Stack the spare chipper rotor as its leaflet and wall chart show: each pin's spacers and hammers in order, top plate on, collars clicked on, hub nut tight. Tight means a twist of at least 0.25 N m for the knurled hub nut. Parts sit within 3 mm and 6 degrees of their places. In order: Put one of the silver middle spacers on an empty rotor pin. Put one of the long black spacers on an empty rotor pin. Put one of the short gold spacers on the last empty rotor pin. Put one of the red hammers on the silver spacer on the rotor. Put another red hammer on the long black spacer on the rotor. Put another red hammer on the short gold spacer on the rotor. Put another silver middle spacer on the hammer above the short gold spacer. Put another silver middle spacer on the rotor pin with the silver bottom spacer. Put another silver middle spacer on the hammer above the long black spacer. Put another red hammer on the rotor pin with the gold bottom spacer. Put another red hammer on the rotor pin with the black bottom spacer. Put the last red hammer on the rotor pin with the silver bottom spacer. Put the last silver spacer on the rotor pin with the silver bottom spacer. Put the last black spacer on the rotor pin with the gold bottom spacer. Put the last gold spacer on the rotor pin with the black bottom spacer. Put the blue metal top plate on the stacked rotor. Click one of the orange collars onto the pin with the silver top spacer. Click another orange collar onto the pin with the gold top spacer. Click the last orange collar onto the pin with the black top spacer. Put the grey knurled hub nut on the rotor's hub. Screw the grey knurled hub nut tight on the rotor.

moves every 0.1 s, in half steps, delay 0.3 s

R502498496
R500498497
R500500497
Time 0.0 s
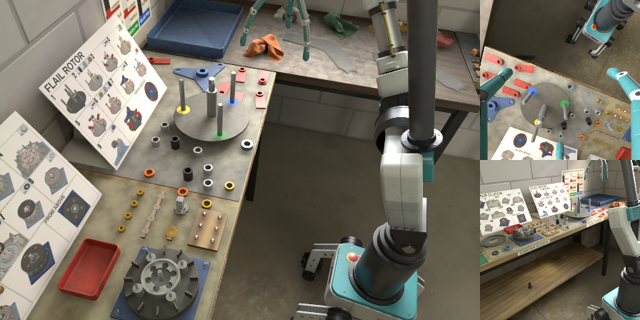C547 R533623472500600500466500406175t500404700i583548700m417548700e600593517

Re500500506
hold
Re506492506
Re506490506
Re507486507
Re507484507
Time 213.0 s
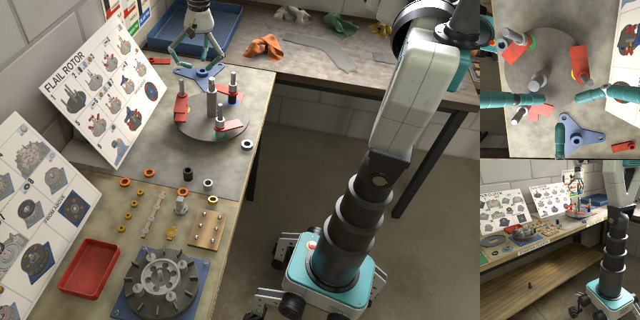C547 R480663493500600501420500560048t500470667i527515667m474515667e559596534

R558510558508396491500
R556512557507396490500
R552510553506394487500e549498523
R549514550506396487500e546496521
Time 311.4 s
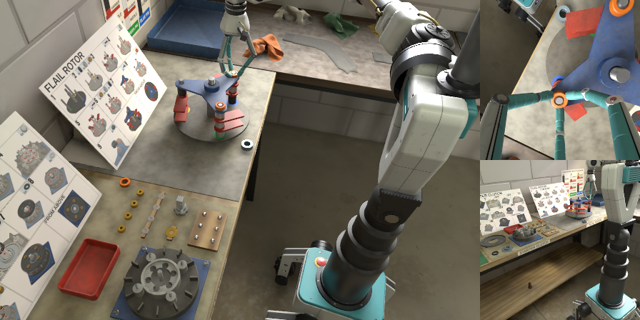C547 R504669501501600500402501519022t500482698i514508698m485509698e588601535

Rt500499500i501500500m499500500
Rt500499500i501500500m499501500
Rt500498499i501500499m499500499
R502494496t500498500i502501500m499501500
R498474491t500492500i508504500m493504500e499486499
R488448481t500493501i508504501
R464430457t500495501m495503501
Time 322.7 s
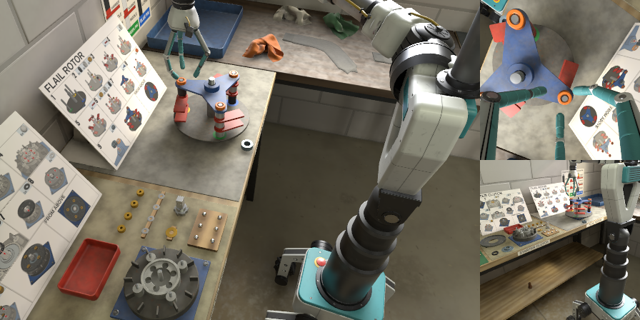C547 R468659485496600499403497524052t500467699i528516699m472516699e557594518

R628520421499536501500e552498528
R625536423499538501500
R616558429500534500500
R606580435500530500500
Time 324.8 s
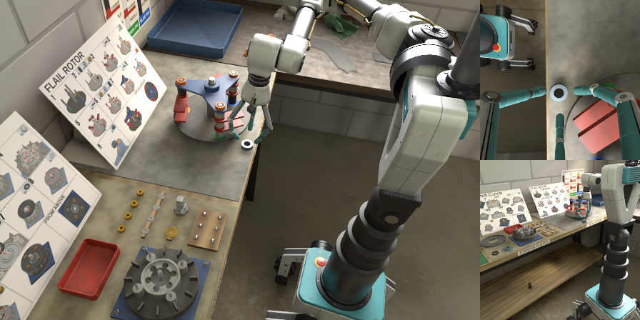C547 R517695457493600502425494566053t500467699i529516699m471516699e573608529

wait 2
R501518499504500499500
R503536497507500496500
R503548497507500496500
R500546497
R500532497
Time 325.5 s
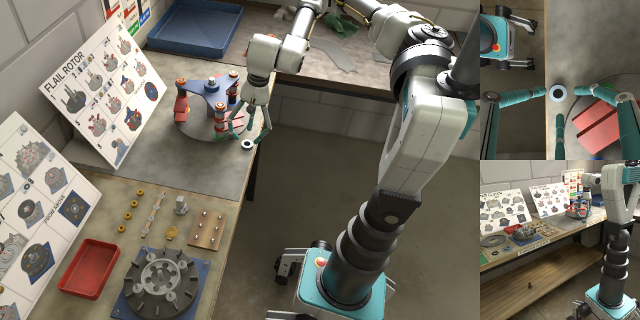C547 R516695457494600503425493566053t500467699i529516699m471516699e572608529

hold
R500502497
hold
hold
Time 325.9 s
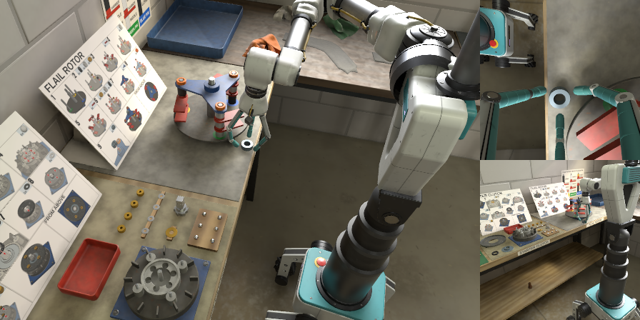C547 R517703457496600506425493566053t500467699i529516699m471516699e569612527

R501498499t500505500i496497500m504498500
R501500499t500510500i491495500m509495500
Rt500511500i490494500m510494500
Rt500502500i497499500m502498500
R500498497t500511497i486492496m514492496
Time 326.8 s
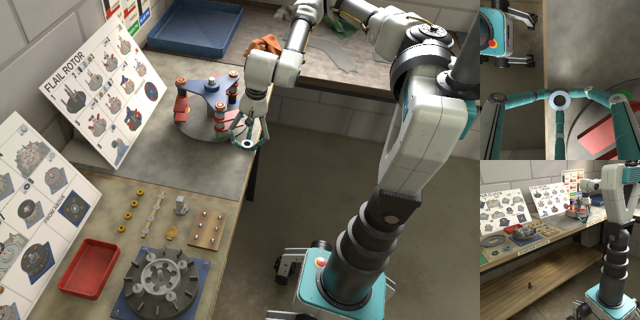C547 R517704457495600506425493566033t500477699i519511699m480511699e569613527

R501478499
R503460497m523485491
R503438497e511464503
R500404497t500520494i476484490m524484490e511444503
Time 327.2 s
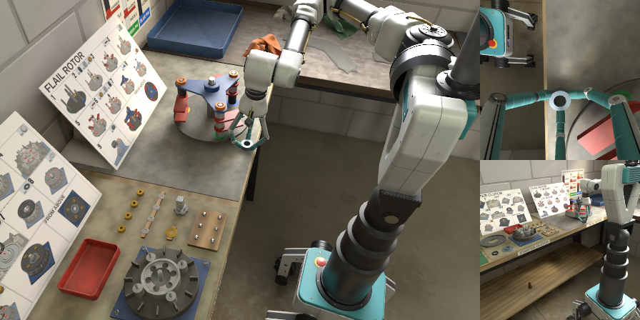C547 R516704457495600506425493566030t500479698i518512699m482512698e569613527

R499376499t500523492i472481487m528482487e515426502
R496364501501492499500t500526491i469479485m532480485
R491368508502478496500t500527490i468478484m533479484
R488394511503448495500
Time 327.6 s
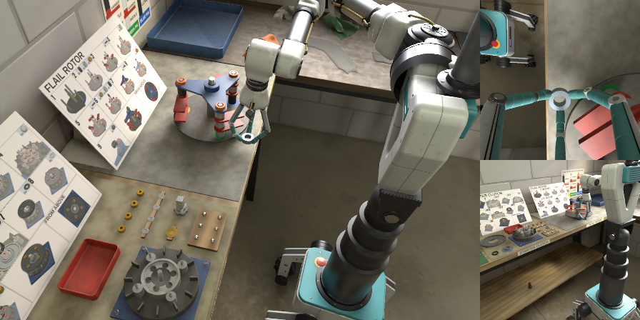C547 R516695457495600506425493566030t500478698i518511699m482511698e570607528

R482420513502422493500
R479442516503404492500
R476452519503398492500
R476460521503394492500
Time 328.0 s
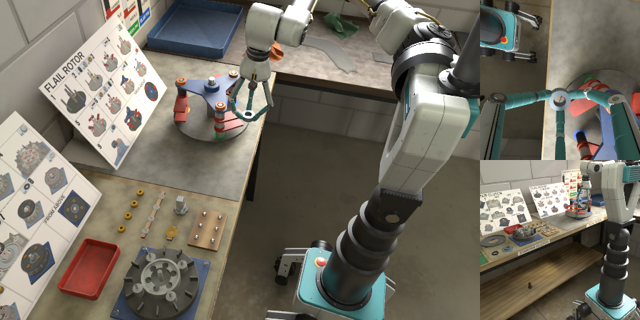C547 R515673458495600506417493556030t500479698i517511698m482511698e572596528

R475462523502394493500e506492500
R475464523502394493500
R473466521502394493500
R475470520502394493500
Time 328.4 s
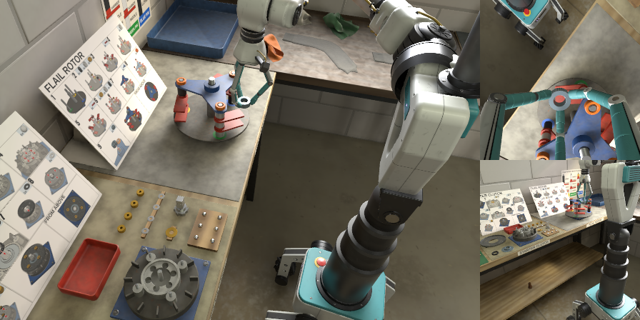C547 R511664461497600505400497501030t500479698i517511698m482511698e573594528

R475472520502394493500
R478474520500394494500e497502500
R478476520500394494500i468477484m533478484e497502500
R476476519500394494500e495504497
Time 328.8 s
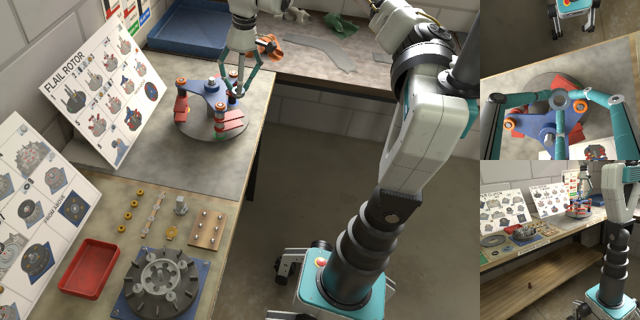C547 R507659466498600504419501442030t500479698i517511698m482511698e572593527

R475478520500394494500e492506497
R475478520500394494500e492504497
R478480520497396494500
R479480519497396494500
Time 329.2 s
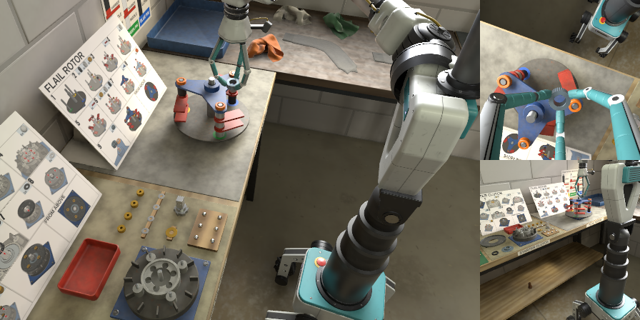C547 R503655470500600503469503405030t500479698i518511698m482511698e571593527

R479480516497394494500
R476480519499394496500
R473480521496394496500e486508494
R472482525496394496500i469476484m532478484e489500494
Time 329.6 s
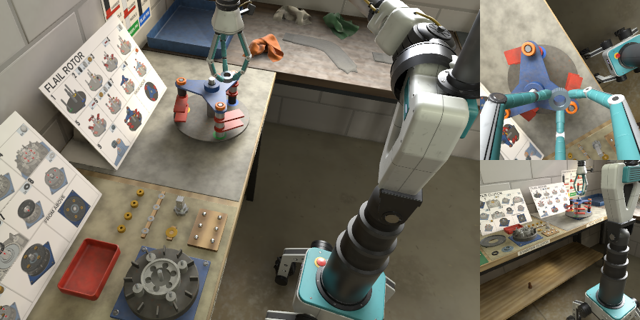C547 R498652473502600502530502405030t500479698i518511698m482511698e569594526

R472484525496394496500
R475488523496394496500
R475492520496394496500e491488492
R476502518495396497500e492496494
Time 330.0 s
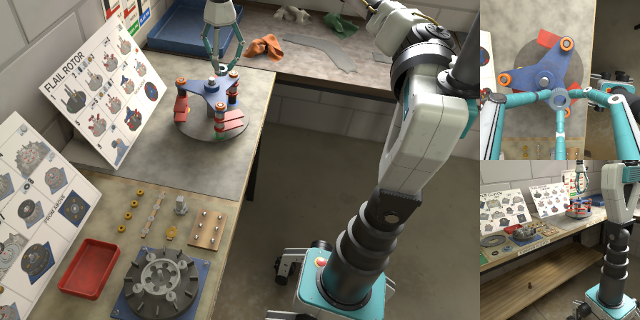C547 R494649477504600502580498440030t500478698i518511698m482511698e567595525

R479512516495402497500e495502497
R488532511496432498500
R491546508t500527491m531477485
R497536503500488500500
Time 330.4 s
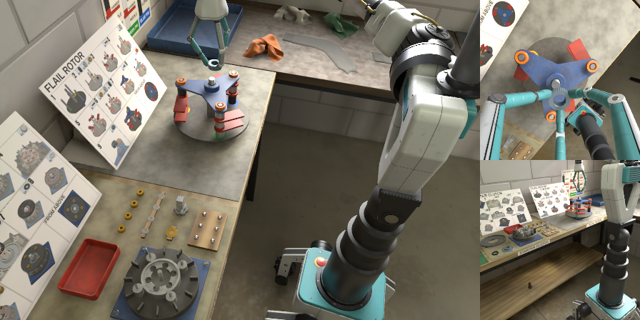C547 R489648482506600502600494499030t500478698i518510698m482511698e564594523

R500520500
hold
R502498496
hold
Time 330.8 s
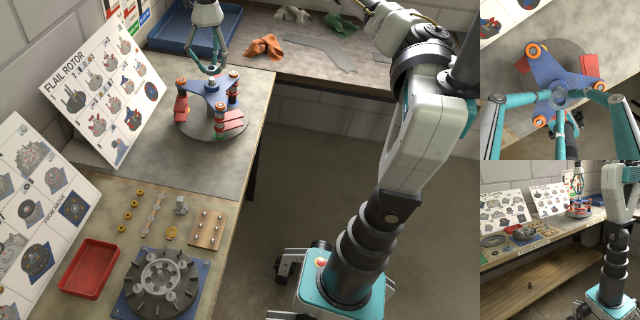C547 R487655484507600501596493528030t500478698i518510698m482511698e564598523

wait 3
R502496496
Rm530477485
hold
hold
R503506495500500503500
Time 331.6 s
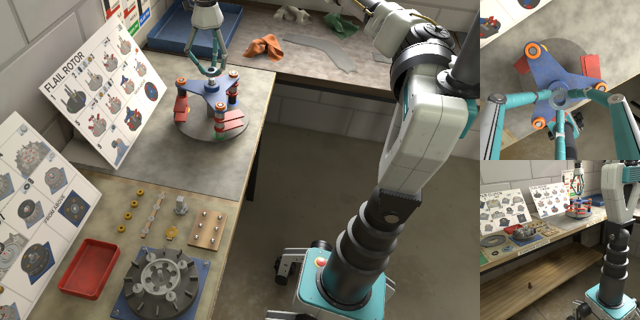C547 R487656484506600502596493529030t500478698i518510698m482511698e564598523

R506516492501500504500
R507524493
R506524497
R503524497
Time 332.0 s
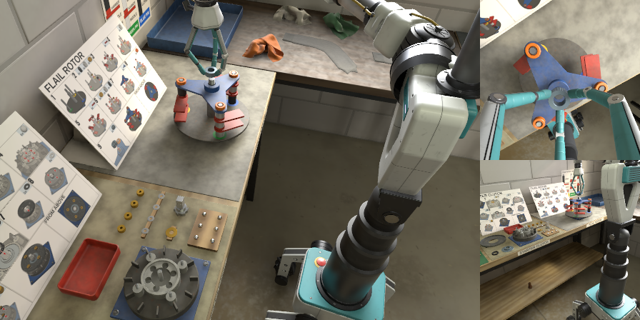C547 R487656483506600502596494529030t500478698i518510698m482510698e564598523

R500520497
R500514497
hold
hold
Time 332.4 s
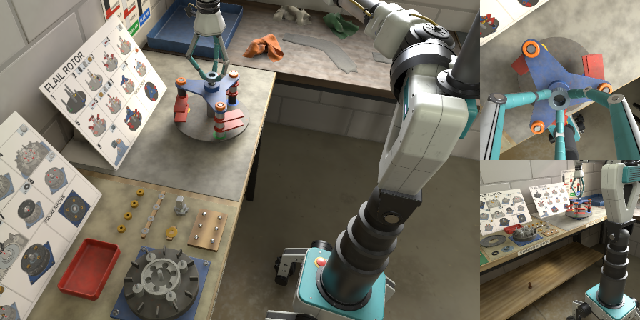C547 R488661483505600502596495529030t500478698i518510698m482510698e565600524

R502498496
Rm529476485
hold
R502498496501524501500
R502498496501570501500e504494502
R500498497500612500500
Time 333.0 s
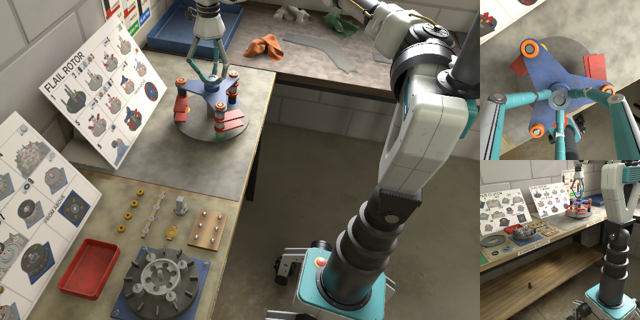C547 R488662483505600502596495529030t500478698i518510698m482510698e565601524

R500498497500636500500
R501498499500642500500e510492505
R503498497500644500500
R503498497500644500500
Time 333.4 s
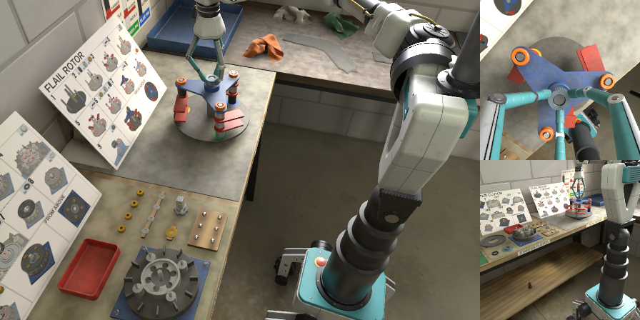C547 R488662483505600501600495497030t500477698i518509698m482510698e565601525

R503498497500644500500e515494508
R503498497500644500500
R503498497500644500500
R503498497500644500500e514494506
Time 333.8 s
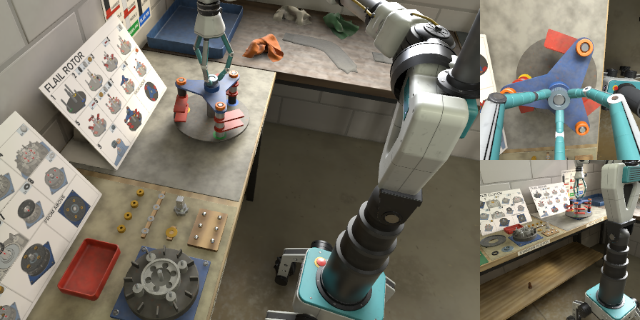C547 R488662483504600497564495423030t500477698i518509698m482510698e567599525

R503498497500644500500i471477484
R503498497499646499500e512490505
R503498497499646499500
R504498496499644499500
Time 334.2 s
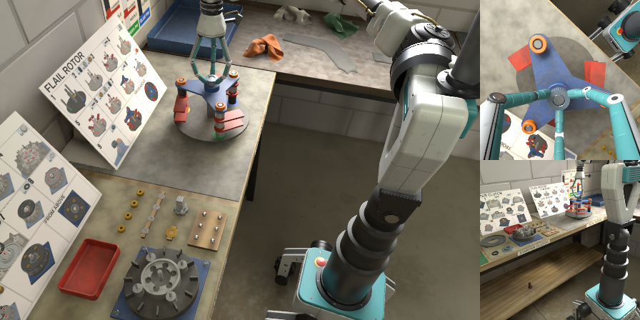C547 R487663483500600495485495401030t500477698i517509698m482509698e569598527

R504498496500644500500e507488502
R504498496500644500500
R504498496500644500500
R503498495500644500500e496488498
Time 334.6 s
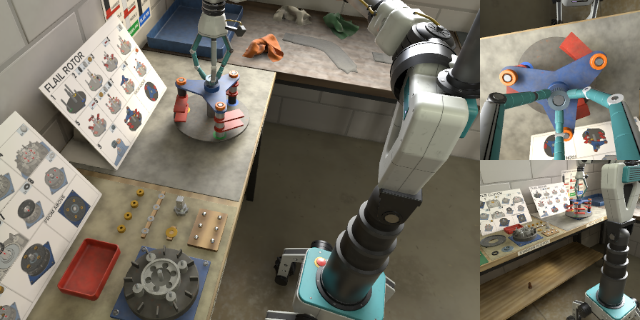C547 R487663483497600496415495447030t500477698i517509698m482509698e571597527

R503498495500644500500
R503498495500644500500
R503498495500644500500e491490492
R503498495500644500500
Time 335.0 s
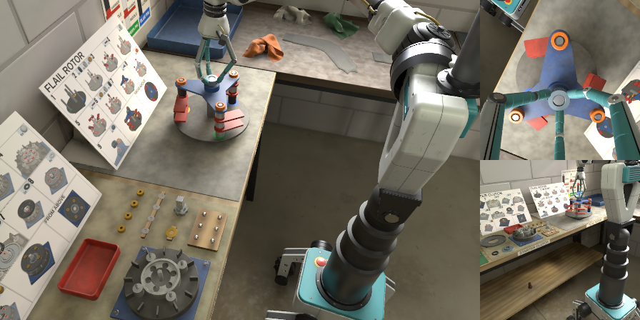C547 R487663483495600500404495529030t500477698i518509698m482510698e571594527

R502498493500644500500e488484489
R502498493500644500500
R502498493500644500500
R500498494500620500500
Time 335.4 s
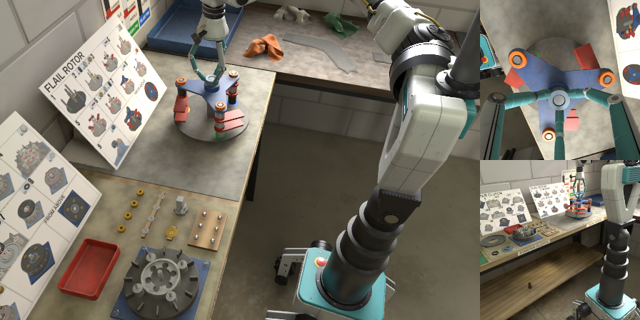C547 R487663484497600504459495591030t500477698i518509698m482510698e569592525

R500498494500574500500
hold
hold
hold
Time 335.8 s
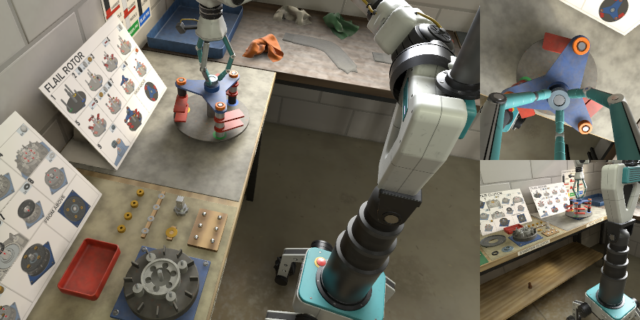C547 R488663483501600504539495592030t500477698i518509698m482510698e567590524

R500498494m528476485
Rt500521493i478482489m522482490
Rt500507498i492494497m508494497
R500496494t500499500i501500500m499500500
Rt500499500i501500500m499500500
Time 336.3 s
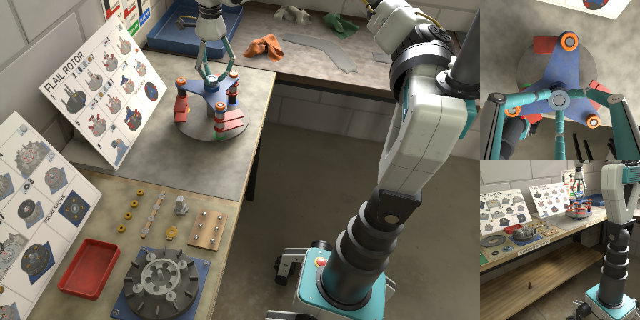C547 R488663483502600504552495585030t500477698i518510698m482510698e567590524

Rt500498500i501500500m499500500
R502496496497500503500t500498500i501500500m498500500
R502496496493492504500t500495500i506503500m494502500
R503498497491454502500t500496501i507504501m493503501e515508511
R501498499494408500500t500497501m495503501
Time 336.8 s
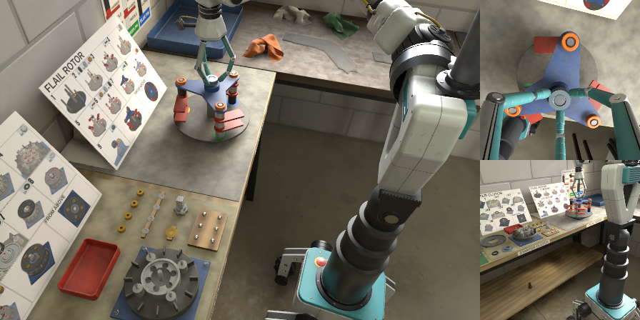C547 R488663483502600504551495586035t500475698i520512699m480512698e567590524

R501498499497376500500t500498501
R500498497500362500500e501516504
R501498499500358500500
R503498497500358500500e503508506
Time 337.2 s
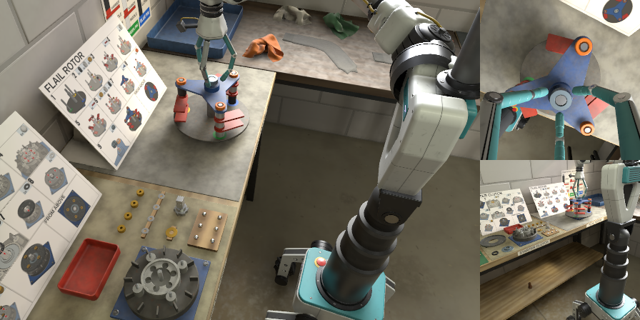C547 R488663483500600500522500598049t500470699i527515700m473515699e569591525

R503498497500358500500
R500496497500358500500
R500498497500358500500
R500498497500358500500e500514503
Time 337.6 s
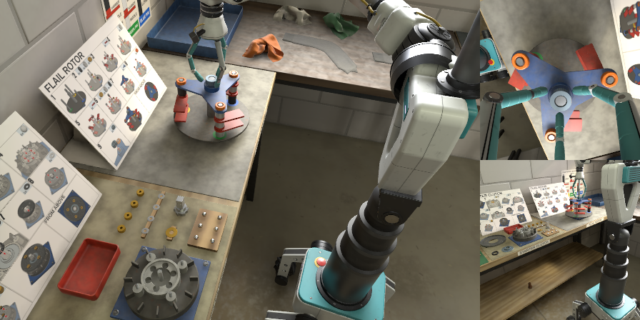C547 R488663483500600500442500582050t500469700i528516700m473515699e569593525

R501498499500358500500
R503496497500358500500
R503498497500358500500e499512501
R500498497500356500500
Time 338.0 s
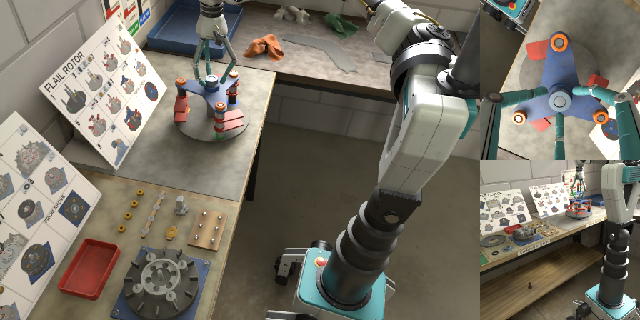C547 R487663483500600500401500512050t500469700i528516700m473515699e569595526

R500498497500356500500
R500496497501358501500e501506501
R502496496501358501500
R503498497500358500500
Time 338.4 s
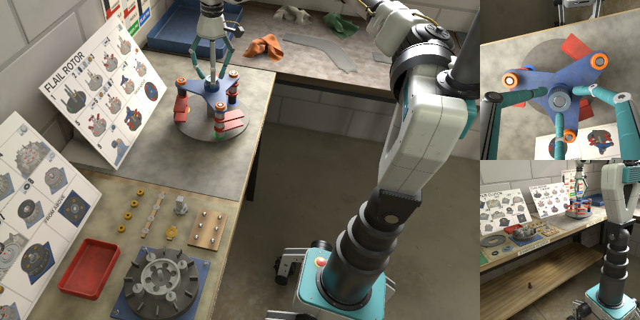C547 R488663483500600500426500433050t500469700i528516700m473515699e568597526

R503500497500358500500
R501498499500358500500e499514501
R500496497501358501500
R502496496501358501500e501506501
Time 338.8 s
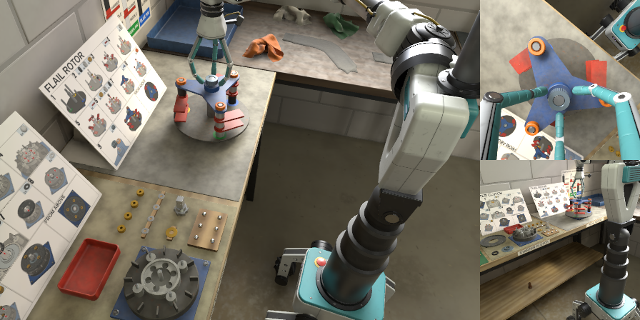C547 R488663483500600499500499400050t500469700i528516700m473515699e568598526

R502498496501358501500
R500498497500358500500
R501498499500358500500e497510500
R501498499500364500500
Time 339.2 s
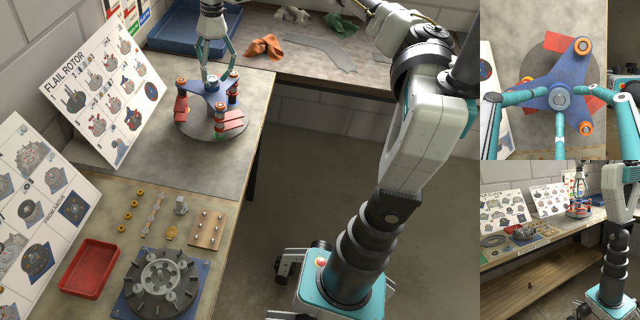C547 R488663483500600500575500434050t500469700i528516700m473515699e568600526

R503496497500404500500
R502496496500448500500
hold
hold
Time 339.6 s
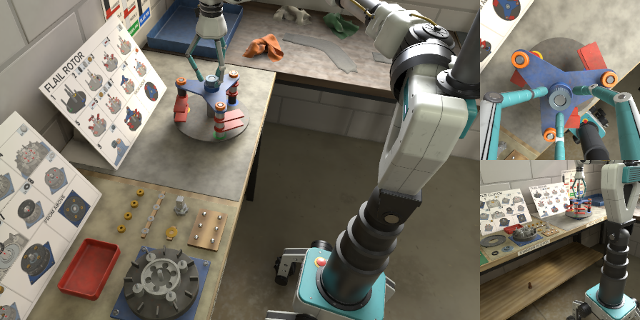C547 R488663483500600500600500509050t500469700i528516700m473515699e568601526

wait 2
Rt500506500i495497500m505498500
R501500499t500511500i490494500m510495500
Rt500505499i494497499m506497499
R503500497501508501500t500514496i482490494m518490494
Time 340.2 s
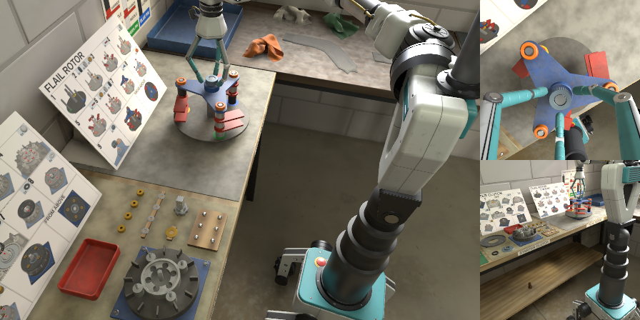C547 R488663483501600500597500523050t500469700i528516700m473515699e567602526

R502498496501548501500t500523492i472484488m528484489e504494502
R502498496500592500500t500526491i468482486m531482487
R501496499500626500500t500526491i467482486m530481487
R501496499500638500500i467481485m529479486e504494502
